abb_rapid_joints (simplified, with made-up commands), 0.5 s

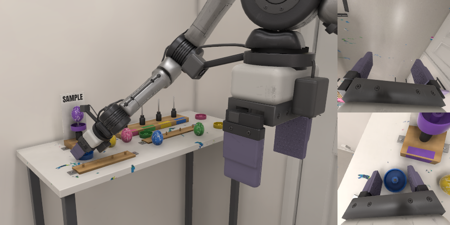R joints 16 34 -42 62 -15 -52 -82, 503 -475 27, 48 -56 -68, -75 -66 0, 63. L joints 38 51 -58 115 -123 92 -18, 423 254 262, 1 0 -100, -96 -29 -1, 94. Torso joints 633. Base. Camera 665 493 396, -43 -87 -25, -90 44 0
T_ROB_R: MoveAbsJ [16.4,34.0,-41.7,61.6,-14.5,-51.6,-81.7], v10, fine, tool0;
T_ROB_R: g_MoveTo 62.8;
T_ROB_L: MoveAbsJ [38.3,50.6,-58.4,115.4,-122.5,91.7,-17.8], v10, fine, tool0;
T_ROB_L: g_MoveTo 94.0;
Set_torso [633.2];
Set_base [0.0,0.0,0.0];

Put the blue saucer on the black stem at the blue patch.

T_ROB_R: MoveAbsJ [16.5,33.7,-41.8,61.0,-14.8,-51.2,-81.4], v10, fine, tool0;
T_ROB_R: g_MoveTo 48.8;
Set_base [-0.1,0.1,0.0];
